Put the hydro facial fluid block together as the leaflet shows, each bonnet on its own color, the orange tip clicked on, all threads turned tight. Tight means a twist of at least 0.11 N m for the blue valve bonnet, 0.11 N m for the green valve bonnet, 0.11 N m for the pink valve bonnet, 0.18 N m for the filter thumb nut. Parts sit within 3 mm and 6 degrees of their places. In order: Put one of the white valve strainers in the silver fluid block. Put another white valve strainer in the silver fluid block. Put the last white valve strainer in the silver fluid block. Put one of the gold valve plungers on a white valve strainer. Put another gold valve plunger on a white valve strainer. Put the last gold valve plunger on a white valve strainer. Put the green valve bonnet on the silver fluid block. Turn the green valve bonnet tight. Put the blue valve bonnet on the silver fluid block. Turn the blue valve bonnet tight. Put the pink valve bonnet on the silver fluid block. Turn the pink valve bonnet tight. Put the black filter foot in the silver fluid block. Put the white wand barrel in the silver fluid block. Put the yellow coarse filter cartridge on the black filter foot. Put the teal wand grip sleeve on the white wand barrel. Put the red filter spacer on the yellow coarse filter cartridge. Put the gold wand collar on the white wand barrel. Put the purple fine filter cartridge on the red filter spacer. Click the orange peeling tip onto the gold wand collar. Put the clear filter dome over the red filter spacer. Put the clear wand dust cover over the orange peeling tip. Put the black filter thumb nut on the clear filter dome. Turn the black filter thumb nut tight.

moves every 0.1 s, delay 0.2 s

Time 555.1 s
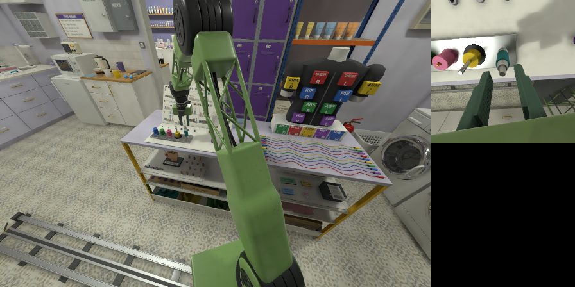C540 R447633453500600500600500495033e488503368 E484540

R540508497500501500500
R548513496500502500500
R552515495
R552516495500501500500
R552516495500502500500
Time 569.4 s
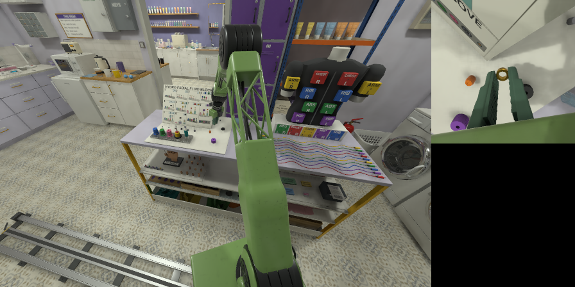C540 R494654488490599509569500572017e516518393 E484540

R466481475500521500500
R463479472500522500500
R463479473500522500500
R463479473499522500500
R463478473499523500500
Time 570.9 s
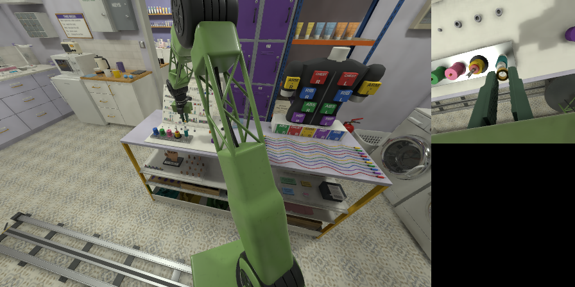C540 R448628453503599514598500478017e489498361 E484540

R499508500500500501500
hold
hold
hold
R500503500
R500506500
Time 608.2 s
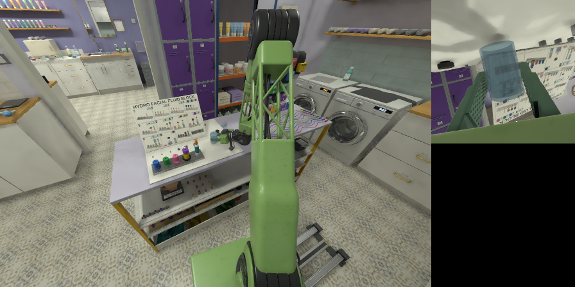C540 R491651446426544550444500417049e538510387 E484540

hold
R500501500501500500511
hold
R500501500
hold
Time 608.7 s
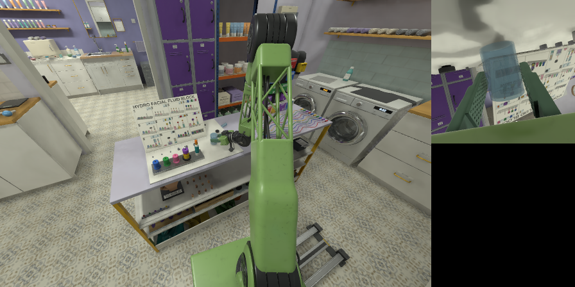C540 R491653446426543551444500417053e538512389 E484540

R500499500
R500493500
R500486500
R500476500
R500470499499499499506
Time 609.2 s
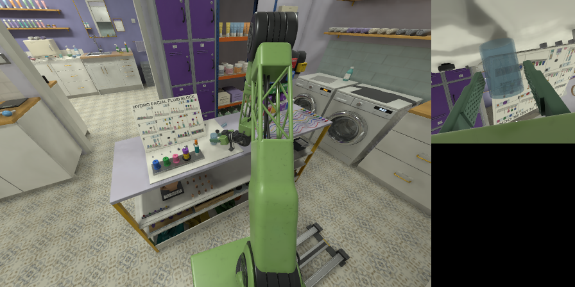C540 R491651446426544551444501417060e538511388 E484540

R499477497498492495500
R498489497496485490500
R499497497495482487500
R499498495496481487500
R499499496496481487500
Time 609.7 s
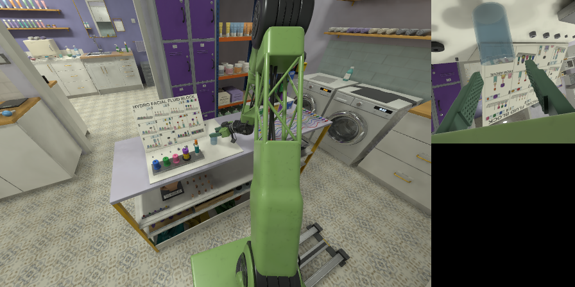C540 R491640445424553537457502410066e538501376 E484540

R499499497496481486500
R500499496497480485500
R501501496498479485500
R502501497499478484500
R502500498501476482500
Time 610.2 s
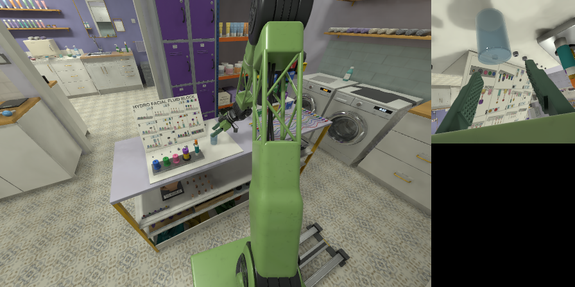C540 R490640442433574505494502400066e534498372 E484540

R503499498503474481500
R504499499507472480500
R504499501510469480500
R504498502512469480500
R504499504513471482500
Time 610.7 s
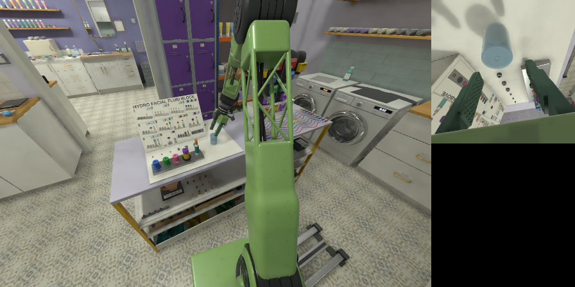C540 R492640442466593486543503410066e524498370 E484540

R503499503512475486500
R502501503509481490500
R501504503506488493500
R500506502504492495500
hold
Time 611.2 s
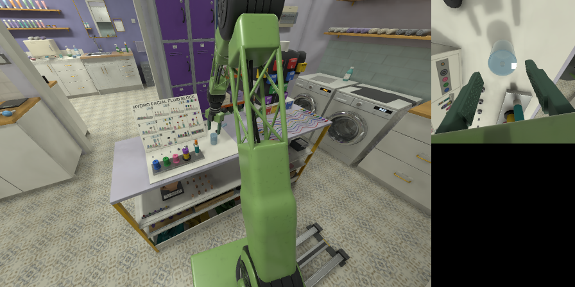C540 R494640444497600498580501439066e515495365 E484540

hold
hold
hold
R500507500
R500515500
R500521500
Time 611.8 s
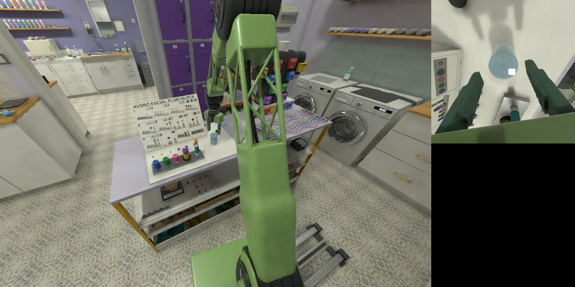C540 R494641444500600500582500443066e513495364 E484540

R500523499
R500521500
R500516500
R500508500
hold
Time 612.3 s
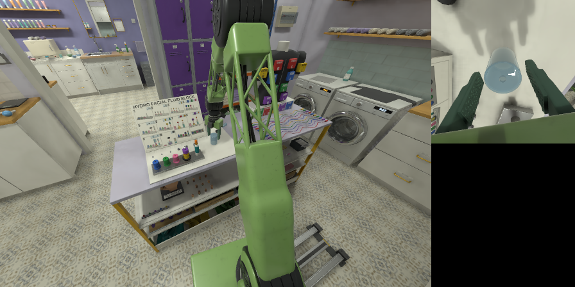C540 R494651444500600500582500443066e511500371 E484540

hold
R500500500500500500480
hold
hold
hold
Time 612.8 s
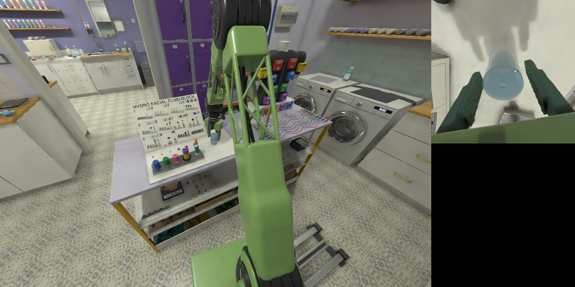C540 R494654444500600500582500443060e511501372 E484540

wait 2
R500497500
R500491500
R500480500
R500468500
R500459500
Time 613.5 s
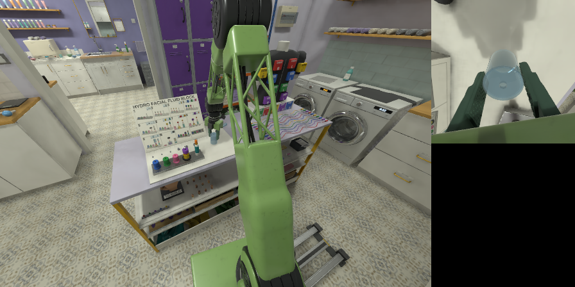C540 R494652444500600500582500443049e511500371 E484540

R500453500
R499452498
R497455497
R491465491500498500500
R482478483500493500500
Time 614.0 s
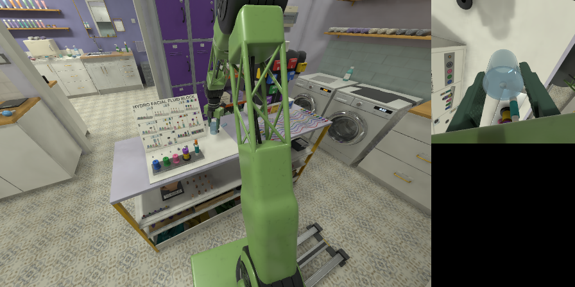C540 R494629444500600500582500443049e514491358 E484540

R474489475500489500500
R468496469499487500500
R465499465499487500500
R464501464500487500500
R463500464500487500500
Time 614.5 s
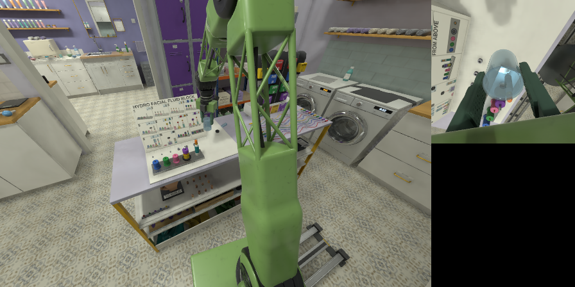C540 R482618433500600500590500456049e511484345 E484540

R463499464500486500500
R466500466500486500500
R469500470499487500500
R475504475499489500500
R481511482500493501500
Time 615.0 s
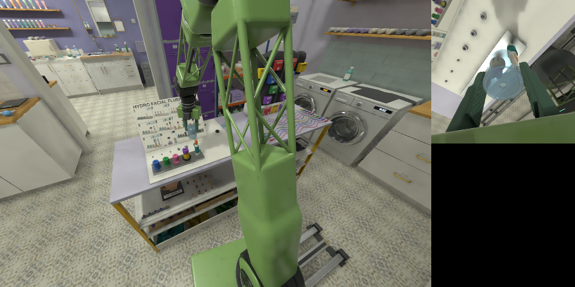C540 R462618413500600501598500481049e503481333 E484540

R488514488
R495514494
R498510499
hold
hold
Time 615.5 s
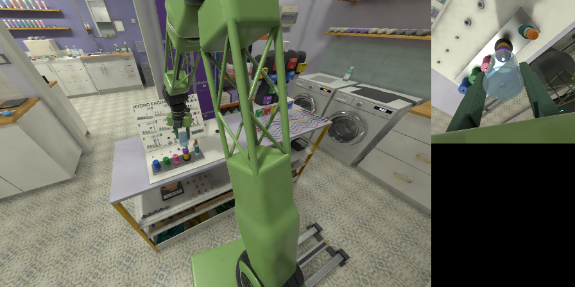C540 R453624404500600501600500492049e498481331 E484540

hold
R500505500
R500511500
R500519500
R501526500
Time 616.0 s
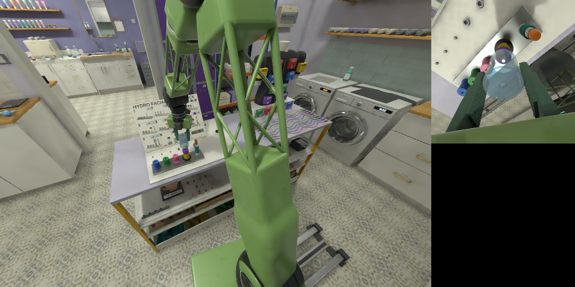C540 R453626404500600500600500492049e497482333 E484540

R500529500
R500528500
R500521500
R500513500
R500507499
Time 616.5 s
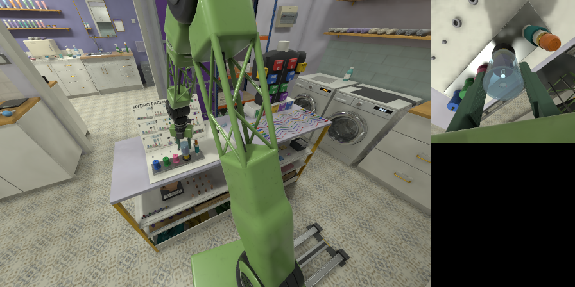C540 R453640404500600500600500492049e493487341 E484540

R500504499
R500502500
hold
R500501501
hold
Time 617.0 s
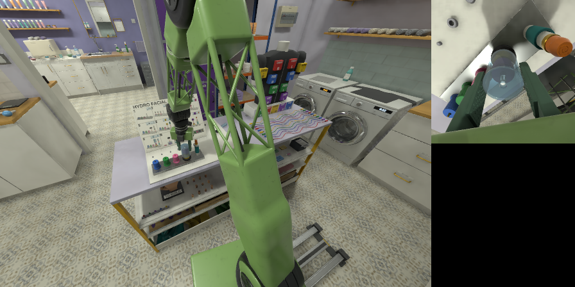C540 R453643404500600500600500492049e491488343 E484540

hold
R499501500
hold
R500502500
hold
hold
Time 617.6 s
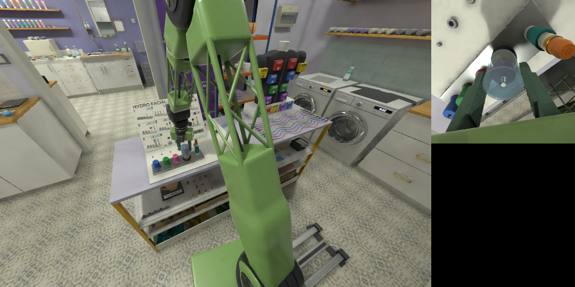C540 R453644404500600500600500492049e490489344 E484540

hold
R500504500
R500507500
R500508500
R501506500500500500509
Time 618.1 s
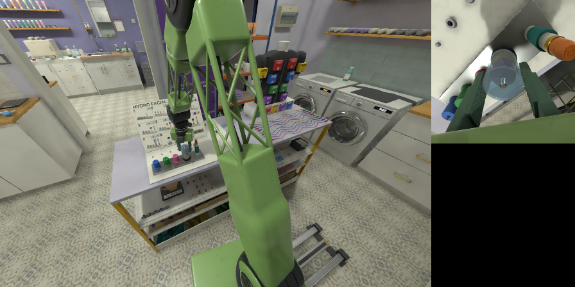C540 R453646404500600500600500492049e490489345 E484540

R500505500
R500504500
hold
R500498500
R500494500
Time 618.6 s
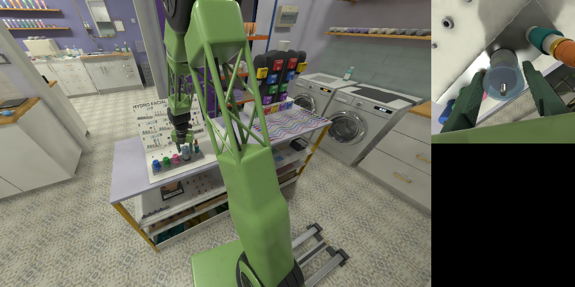C540 R453648404500600500600500492058e489490346 E484540

R500485500
R500472500
R501463501
R504463504
R507471510500499500479
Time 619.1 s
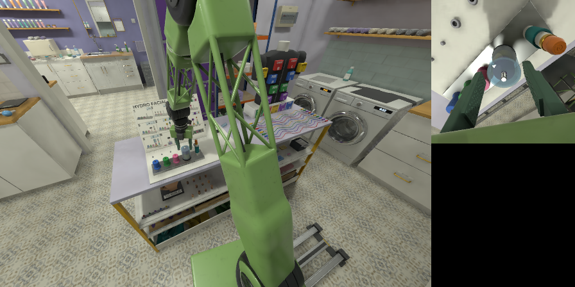C540 R453639404500600500600500492058e492487342 E484540

R508485514501493500500
R509494516503486500500
R511500520504482501500
R515503525504480501500
R519506532505477501500
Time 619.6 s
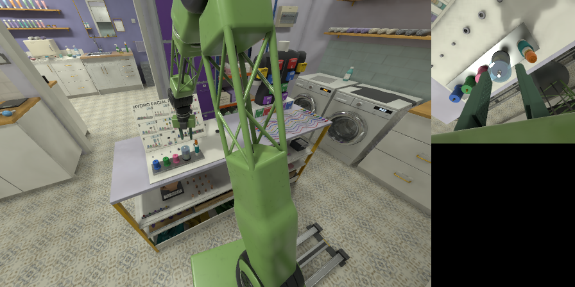C540 R457628411499600503600501507037e498483336 E484540

R521508537506475502500
R522507537506475502500
R522507536505475501500
R521506535505475502500
R519506533505477503500
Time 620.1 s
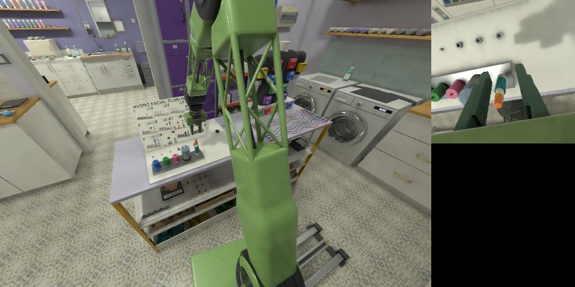C540 R468631429492599511587502550037e504486346 E484540

R518506531504478503500
R517506529504478503500
R518506530503478503500
R518506530503478504500
R518507531503478504500
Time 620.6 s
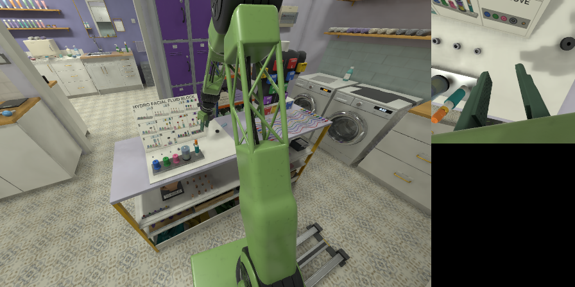C540 R479635447481597512557501582037e511491358 E484540

R519506532502476505500
R520506533502475505500
R523508536501473506500
R525508538500470507500
R527509541499468507500
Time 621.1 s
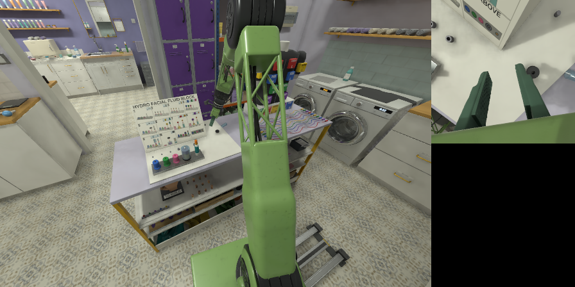C540 R490638465468595504514501599037e520500374 E484540

R527509540498468506500
R526508537498470506500
R524507533498474506500
R518505524499478505500
R511505515499481504500
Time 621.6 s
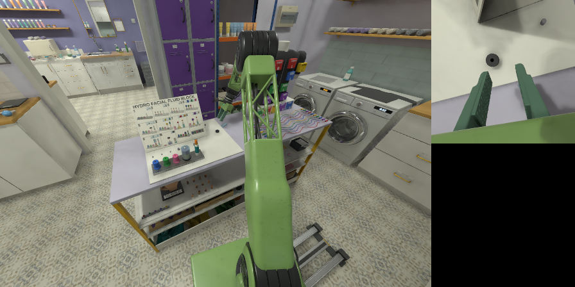C540 R504642486461590480457502590037e531522399 E484540

R508503510499485503500
R507505510499488502500
R508512511499492501500
R508521513
R507523511500499500500
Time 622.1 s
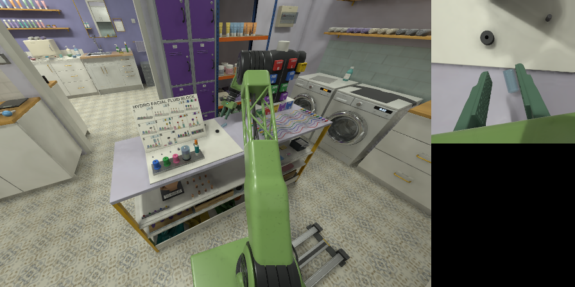C540 R511645494464587466431500573037e534537412 E484540

R504519505
R501511501
hold
hold
R500504500
